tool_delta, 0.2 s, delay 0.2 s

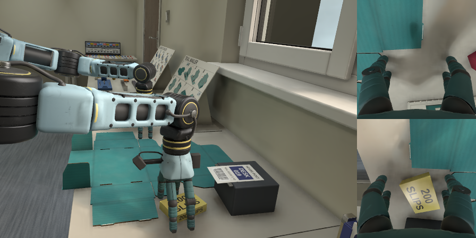R 12 378 525, 2 100 -7, -25 7 96, 112, tips 19 -66 131, 19 64 132, -19 64 131, -19 -66 131. L -117 378 1014, -2 100 7, -25 -8 96, 112, tips 19 66 131, 19 -64 132, -19 -64 132, -19 66 131. Base. Camera 397, 2 31 95, 100 -6 0

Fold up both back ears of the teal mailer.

R500503488t500500500i500503498m500503499r500500500 L500497489500500500500i500496498m500496499r500500500 B500500500
